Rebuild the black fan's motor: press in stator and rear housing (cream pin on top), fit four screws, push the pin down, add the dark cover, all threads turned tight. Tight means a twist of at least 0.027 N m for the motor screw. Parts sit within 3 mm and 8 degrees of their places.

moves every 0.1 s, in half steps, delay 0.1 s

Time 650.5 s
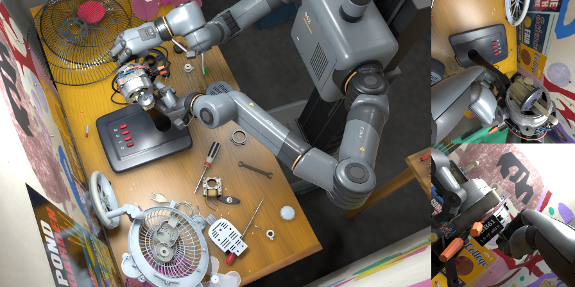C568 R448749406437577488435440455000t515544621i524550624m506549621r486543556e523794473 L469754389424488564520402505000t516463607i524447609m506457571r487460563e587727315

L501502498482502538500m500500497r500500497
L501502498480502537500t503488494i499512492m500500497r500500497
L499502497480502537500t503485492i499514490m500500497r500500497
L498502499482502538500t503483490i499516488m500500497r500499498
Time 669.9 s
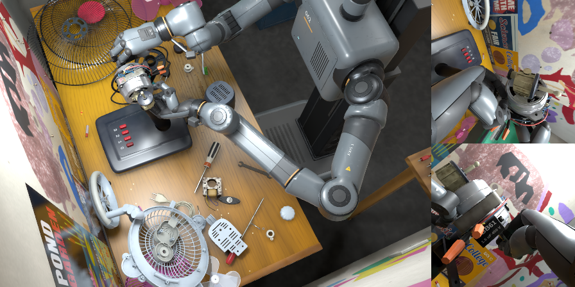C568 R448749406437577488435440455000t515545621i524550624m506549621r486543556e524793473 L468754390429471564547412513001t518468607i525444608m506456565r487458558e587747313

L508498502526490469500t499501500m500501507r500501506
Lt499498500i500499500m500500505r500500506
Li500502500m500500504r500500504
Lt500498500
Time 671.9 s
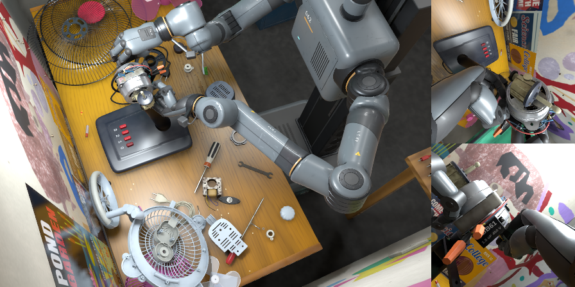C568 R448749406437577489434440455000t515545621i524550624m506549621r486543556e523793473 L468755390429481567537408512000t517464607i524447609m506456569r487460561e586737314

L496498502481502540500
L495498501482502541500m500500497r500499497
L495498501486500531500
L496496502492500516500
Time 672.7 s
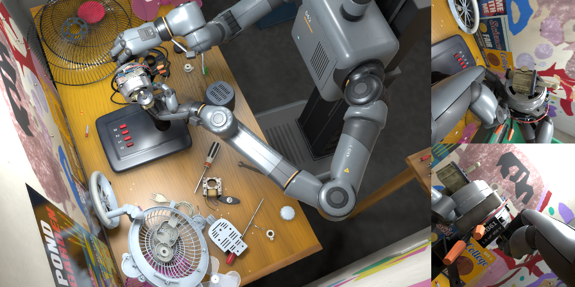C568 R448749406437577489434440455000t515545621i524550624m506549621r486543556e523793473 L468755390437470572563426524000t518465608i524448609m506455564r486458557e587756314

Lt500501500i500501500m500501501
Li500499500
L499494502502498501500t500502500i500498500
L502492501519494481500t500503500i500497500
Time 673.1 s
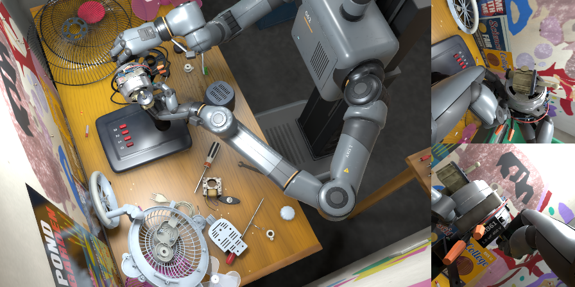C568 R447749406437577489434440455000t515545621i524550624m506549621r486543556e523793473 L468755390437470572563426524000t518466607i524448608m506456565r486458557e587757314

L505492503536490461500t500504501i500496501
L507492504542486450500t500506501i501490501m500500504r500501504e492438498
L505494503541486452500t499506501i501490501m500500506r500501505e492442498
L505496503526490469500i501492500m500501507r500501505
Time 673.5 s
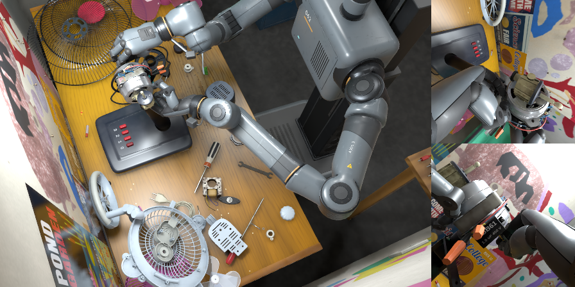C568 R448749406437577489435440455000t515545621i524550624m506549621r486543556e524793474 L468754390422474557535406505007t518471608i525439609m506456568r487459560e586745314

L504500500t499502500i500497500m500500506r500501505
Lt500498500i500502500r500501505
hold
Lt500496500m500500501
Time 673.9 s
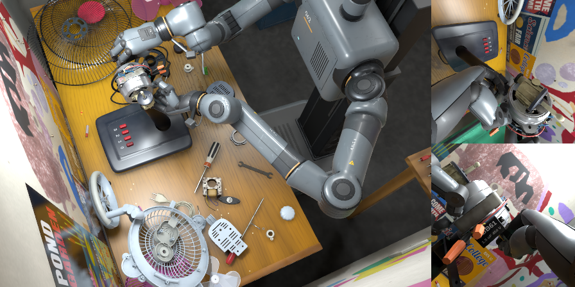C568 R448749406437577488435440455000t515545621i524550624m506549621r486543556e523794473 L468754390420476555529404502008t518471608i525438609m506456574r487460566e586743314

Lm500500501
L510500492t500497498i500504498m500499500
L526506476t501496498i500504498m500500498r500500498
L539512463502508508500t500499500i500499500m500500501r500500501
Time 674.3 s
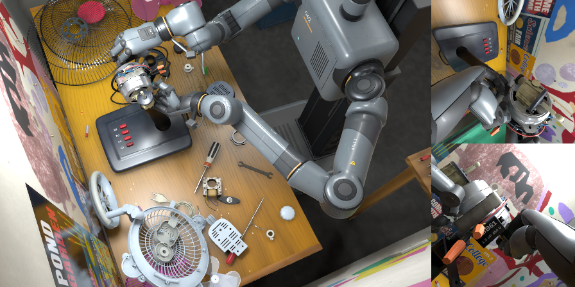C568 R447749406437577488435440455000t515545621i524550624m506549621r486543556e523794473 L470755388420476555529404502003t518468607i525442608m506456574r487460566e589742312

L544522459503524523500m500500501r500500501
R504496498499500502500 L544534461502538532500
R504496498496500507500 L543540468500548535500
R504496500494500513500 L545542476495556532500
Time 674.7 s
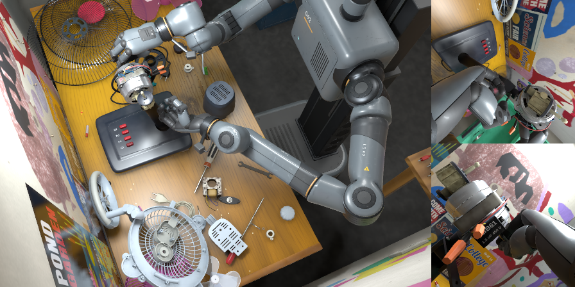C568 R448749406436575487436438455000t515545621i524550624m506549621r486543556e524794474 L480761381442462572546412491004t518468608i525439609m506456575r487460567e601745310

R503496502494500513500 L548548482486560522500
R504496500494500513500 L552554492477558512500
R505496499494500513500 L558564500469556500500
R505496499493500515500 L565572504461550491500
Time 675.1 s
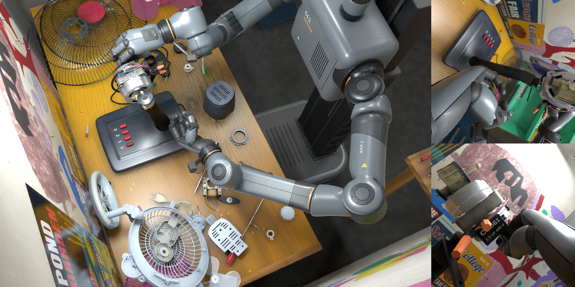C568 R447748406429568485442430458000t515545621i524550624m506549621r486543556e527798476 L493773380481469593548414482004t518468608i525439609m506456575r487460567e598739310

R504496500492500514500 L569576507452540483500
R504496500493500512500 L571578499446530477500
R504496500494500513500 L572576485443522475500e498450508
R505496499494500513500 L571572468442514476500
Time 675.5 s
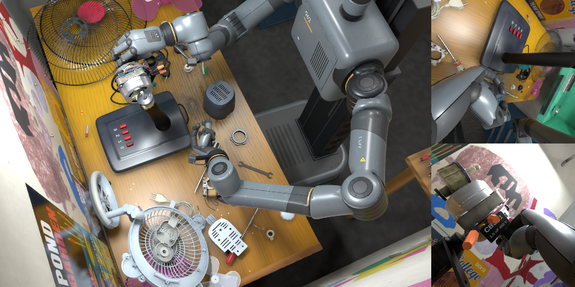C568 R447748406422560481449423462000t515545621i524550624m506549621r486543556e530801478 L509791379502506600532405505004t518468608i525439609m506456575r487460567e597731311

R505496499494500513500 L569566453441510478500
R505496499495500511500 L569562441441506481500
L563554431439504484500
L560548424440502487500
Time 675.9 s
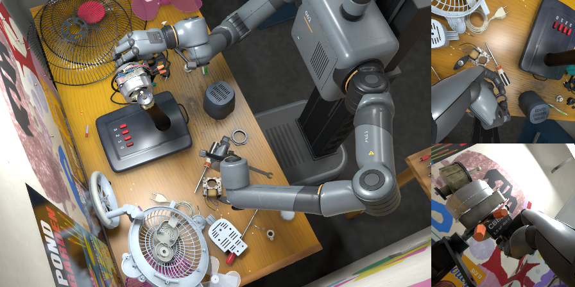C568 R447748406418554480454418465000t515545621i524550624m506549621r486543556e532803479 L523806366511546588520412544004t518468608i525439609m506456575r487460567e602724312

L559542419442498488500e522470506
L558540416441496492500
L556536415440494494500
L553534413439490496500e529498499
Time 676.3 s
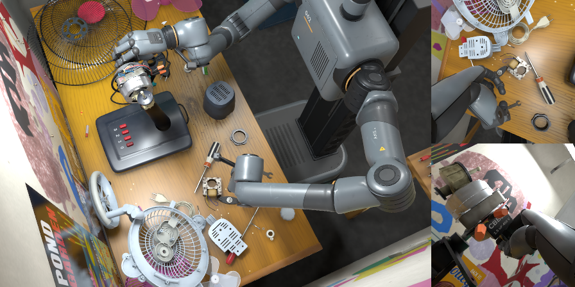C568 R447748406418554480454418465000t515545621i524550624m506549621r486543556e532803479 L536817347513578562513437576004t518468608i525439609m506456575r487460567e608719313

L552532410439488500500
L552532410440486503500
R505496499500500500500 L551530409440484506500
L546532416444484508500
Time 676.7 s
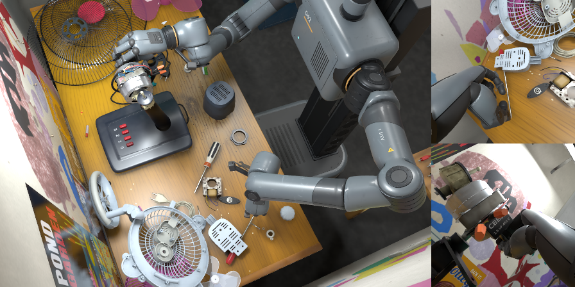C568 R447748406418554480454418465000t515545621i524550624m506549621r486543556e532803479 L547824326507597524505476597004t518468608i525439609m506456575r487460567e613720313

L538536430453486509500
L525540452467490508500
L511546478484496504500
L503538495
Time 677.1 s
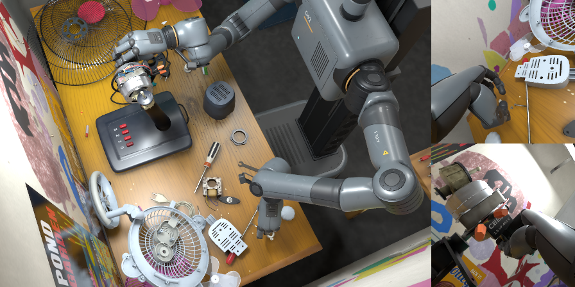C568 R447748406418554480454418465000t515545621i524550624m506549621r486543556e532803479 L552833314501600500498500600004t518468608i525439609m506456575r487460567e609723312

L499518502
hold
L502500501
hold
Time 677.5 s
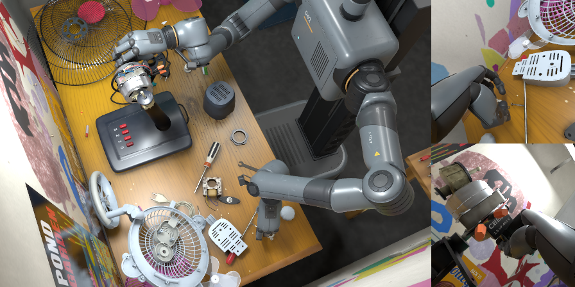C568 R447748406418554480454418465000t515545621i524550624m506549621r486543556e532803479 L552835314501600500499500600004t518468608i525439609m506456575r487460567e606724312

L502508501500502500500
L500522500499506502500
L500532500499510502500
L502534501500512500500
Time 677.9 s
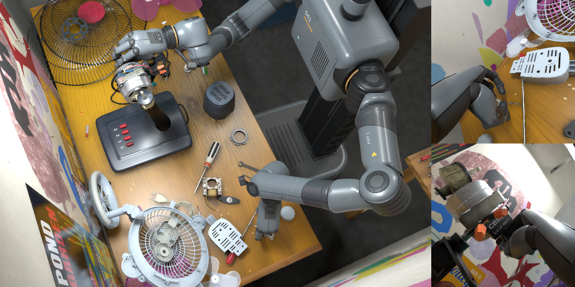C568 R447748406418554480454418465000t515545621i524550624m506549621r486543556e532803479 L552840314501600499503501600004t518468608i525439609m506456575r487460567e604725312

L501526503502510501500
L502512501
hold
hold
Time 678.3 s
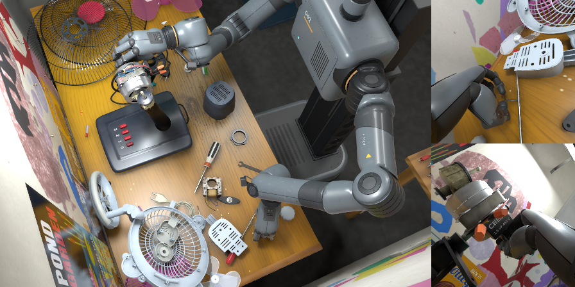C568 R447748406418554480454418465000t515545621i524550624m506549621r486543556e532803479 L552843314501600500507500600004t518468608i525439609m506456575r487460567e602727311

hold
L501508498
L501516498500498500500
L501518498
L503516499
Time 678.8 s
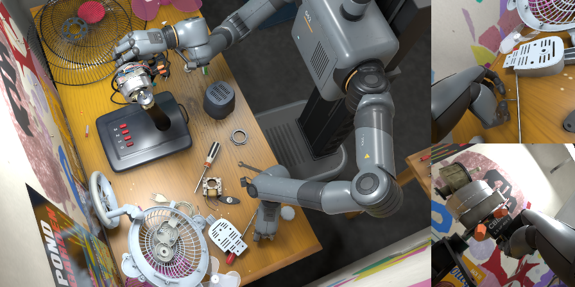C568 R447748406418554480454418465000t515545621i524550624m506549621r486543556e532803479 L552845314501600500506500600004t518468608i525439609m506456575r487460567e600728311

hold
hold
L500500500t500501500
hold
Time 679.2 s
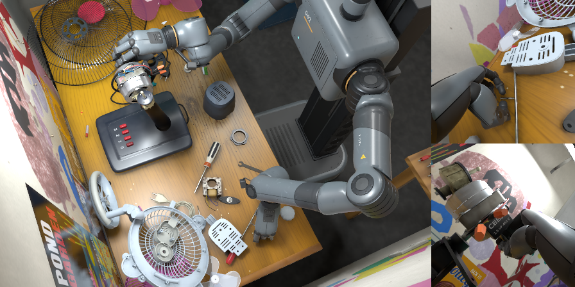C568 R447748406418554480454418465000t515545621i524550624m506549621r486543556e532803479 L552847314501600500506500600004t518468608i525439609m506456575r487460567e599729311

Lt500497500i500502500
L503500499t500495500i500505500
hold
Lt500497500i500505500
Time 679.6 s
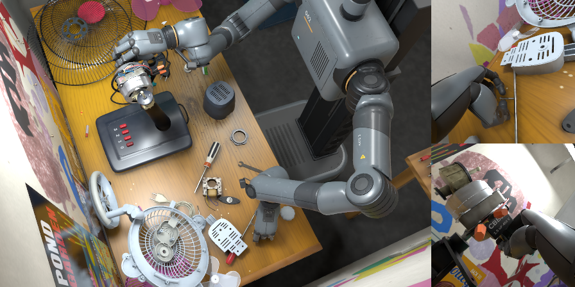C568 R447748406418554480454418465000t515545621i524550624m506549621r486543556e532803479 L552847314501600500506500600000t518465607i525442609m506456575r487460567e599729311

Lt500498500i500505500
Lt500498500i500505500
Lt500497500i500504500
Lt500497500
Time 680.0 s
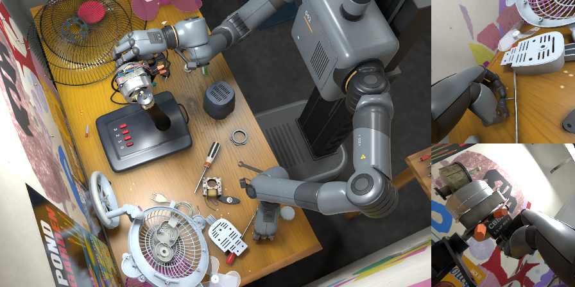C568 R447748406418554480454418465000t515545621i524550624m506549621r486543556e532803479 L552847314501600500506500600000t518462607i524448609m506456575r487460567e599729311

Lt500500499
Lt500499499i500503498m500500498r500500498
Lt501498498m500500497r500500497
Lt501497499i500503498m500500497r500500497
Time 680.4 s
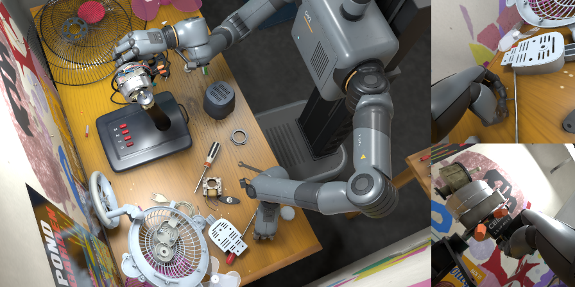C568 R447748406418554480454418465000t515545621i524550624m506549621r486543556e532803479 L552847314501600500506500600000t517462607i524449608m506456574r487460566e599729311

Lm500500497r500500497
Lm500500497r500500497
Lm500500497r500500497
Lm500500497r500500497
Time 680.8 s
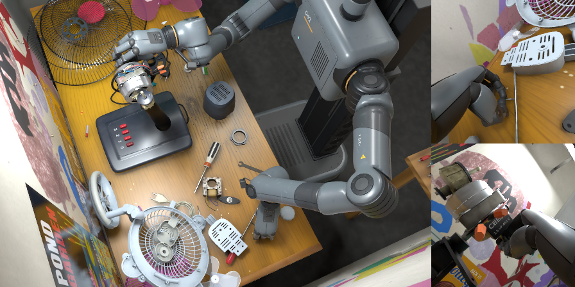C568 R447748406418554480454418465000t515545621i524550624m506549621r486543556e532803479 L552847314501600500506500600000t517461607i524449608m506456570r487460562e599729311

hold
Lm500500497r500499498
L501502498
hold
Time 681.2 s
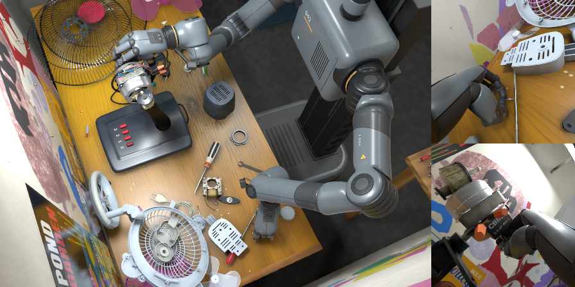C568 R447748406418554480454418465000t515545621i524550624m506549621r486543556e532803479 L552847314501600500506500600000t517461607i524449608m506456566r487459558e599729311

hold
L504500498
L507498497
L508496495
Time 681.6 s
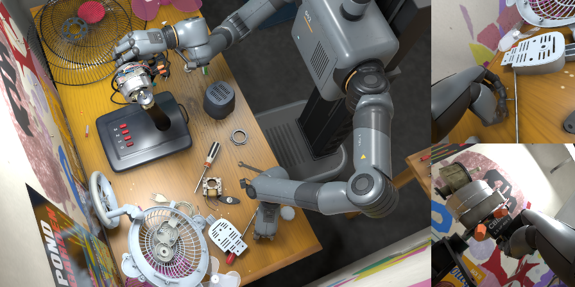C568 R447748406418554480454418465000t515545621i524550624m506549621r486543556e532803479 L553847314501600500506500600000t517461607i524449608m506456565r487459558e600729311

L508496495
L507492497
L505488499
L503482499
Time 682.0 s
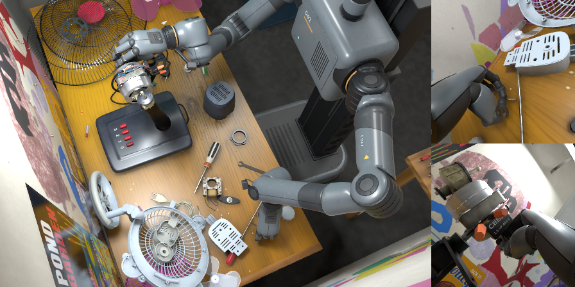C568 R447748406418554480454418465000t515545621i524550624m506549621r486543556e532803479 L554845313501600500506500600000t517461607i524449608m506456565r487459558e602728311

L503476499e529496499
L503464499e543496498
L504460500
L503474499
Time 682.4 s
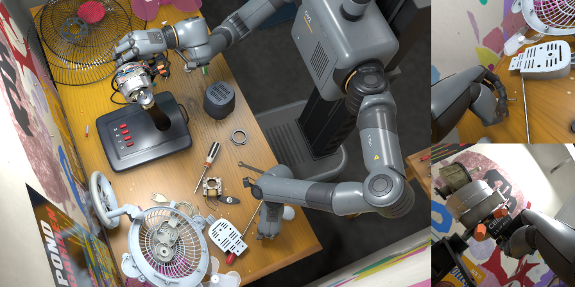C568 R447748406418554480454418465000t515545621i524550624m506549621r486543556e532803479 L554839313501600500506500600000t517461607i524449608m506456565r487459558e610726311

hold
hold
hold
L501480498
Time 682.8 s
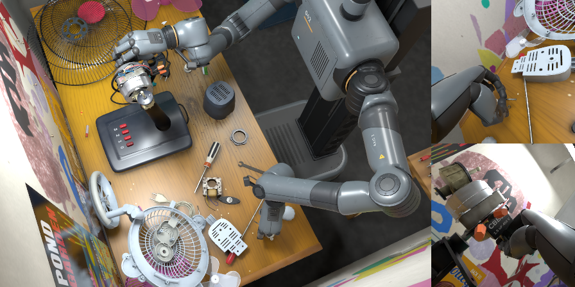C568 R447748406418554480454418465000t515545621i524550624m506549621r486543556e532803479 L554838313501600500506500600000t517461607i524449608m506456565r487459558e611726311

L496458502
L476438516496502500500
L451428531491506499500
L430424542486508501500
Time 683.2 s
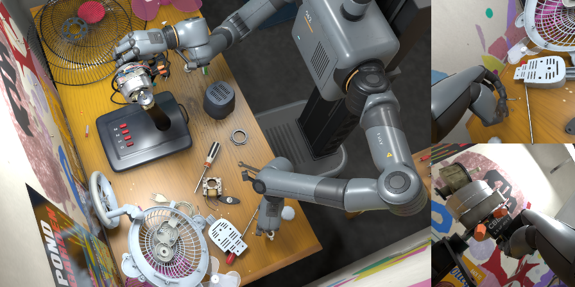C568 R447748406418554480454418465000t515545621i524550624m506549621r486543556e532803479 L548826316501600497508503600000t517461607i524449608m506456565r487459558e612723312

R503496499 L420426550486508501500
L419424552486510501500
L422422551486510501500e425472520
L425420550487512502500e431468526
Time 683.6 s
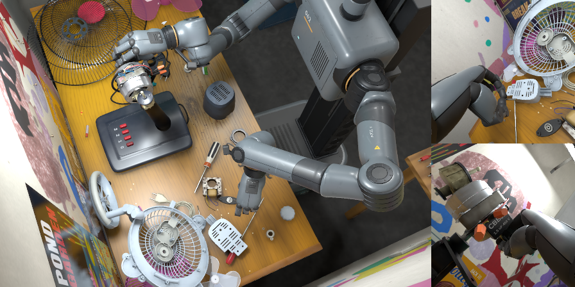C568 R447748406418554480454418465000t515545621i524550624m506549621r486543556e532803479 L531809326499599486515514598000t517461607i524449608m506456565r487459558e597718315

L425418550487512502500
L429416551489514503500
L432414550489514503500
L437410550489516503500
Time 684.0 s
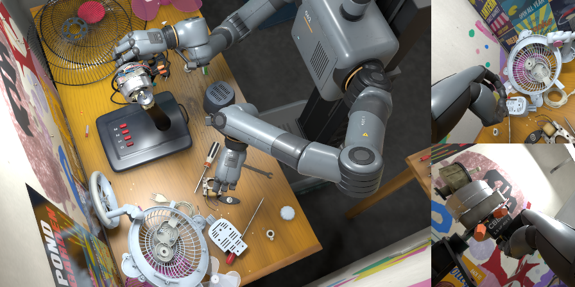C568 R447748406418554480454418465000t515545621i524550624m506549621r486543556e532803479 L515791337496597477524523594000t517461607i524449608m506456565r487459558e585712321

L438410551491516504500
L441408551491518506500
L444404550491520506500
L449402549491520506500
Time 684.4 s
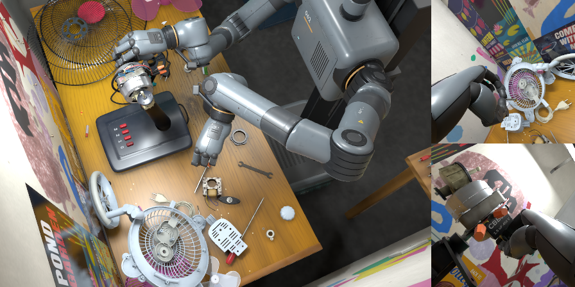C568 R447748406418554480454418465000t515545621i524550624m506549621r486543556e532803479 L501771348489595471535530588000t517461607i524449608m506456565r487459558e579705328

L454402549493522508500e490462532
L457400551495524509500
L460398551495524509500
L464396548495526509500
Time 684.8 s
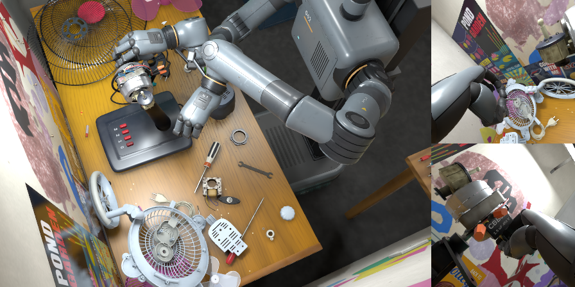C568 R447748406418554480454418465000t515545621i524550624m506549621r486543556e532803479 L491749359479593470548537580000t517461607i524449608m506456565r487459558e578698334

L468394549495528511500
L473394549498532515500
L472400551500536516500
L460424551497540517500
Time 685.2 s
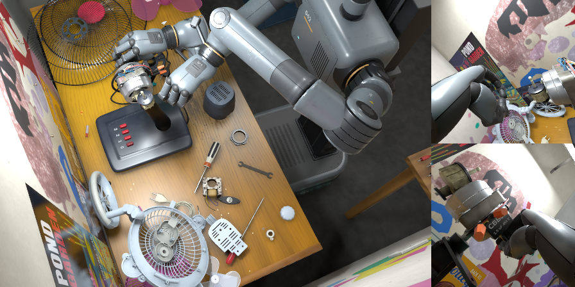C568 R447748406418554480454418465000t515545621i524550624m506549621r486543556e532803479 L483727370464590474561543566000t517461607i524449608m506456565r487459558e580693336

L449460549494542517500
L446510531494530510500
L452548510493514503500e474512508
L462558498
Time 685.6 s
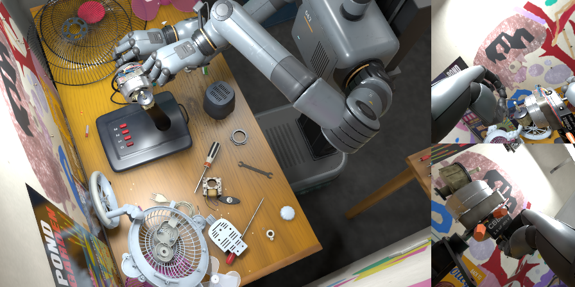C568 R447748406418554480454418465000t515545621i524550624m506549621r486543556e532803479 L472727378454586479571550550000t517461607i524449608m506456565r487459558e577694338

L474546496
L485534498
L489524498
L496514500
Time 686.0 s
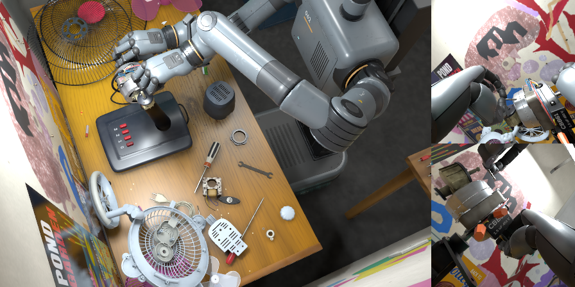C568 R447748406418554480454418465000t515545621i524550624m506549621r486543556e532803479 L467735377453586479571551549000t517461607i524449608m506456565r487459558e573697339

hold
L502498501
hold
hold
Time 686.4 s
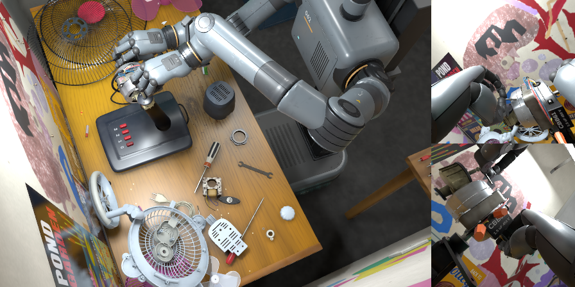C568 R447748406418554480454418465000t515545621i524550624m506549621r486543556e532803479 L466735378453586479571551549000t517461607i524449608m506456565r487459558e572697339

L501500503500502500500
L498502508500504500500
L498502508500504500500
L500502507
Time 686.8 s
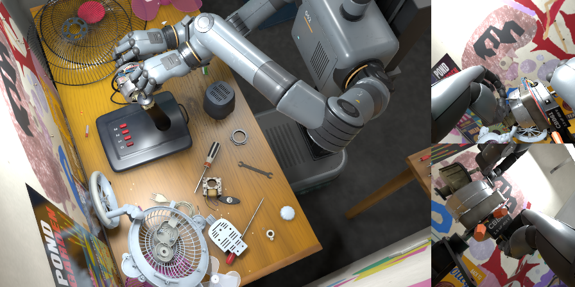C568 R447748406418554480454418465000t515545621i524550624m506549621r486543556e532803479 L466736379453586480572550548000t517461607i524449608m506456565r487459558e572697339

L502500504
hold
hold
hold
